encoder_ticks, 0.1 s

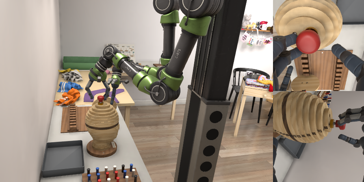R joints 39 -14 111 28 -108 -108, 353 -228 281, 24 90 -35, 9 34 94, 126, tips 0 -75 146, 12 74 147, -12 74 147. L joints -49 10 103 -29 -86 -135, 430 -104 307, -1 0 -100, 100 1 -1, 48, tips 0 30 146, 12 -39 147, -12 -33 147. Torso joints 835. Base. Camera 415 1035 740, -15 -93 -33, -99 14 7
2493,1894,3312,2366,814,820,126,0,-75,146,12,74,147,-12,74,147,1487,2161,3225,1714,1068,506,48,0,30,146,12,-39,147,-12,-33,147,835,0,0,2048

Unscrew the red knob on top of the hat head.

2492,1892,3315,2365,813,820,126,0,-75,146,12,74,147,-12,74,147,1453,2103,3297,1750,1099,438,41,0,31,145,12,-28,146,-12,-27,146,835,0,0,2048
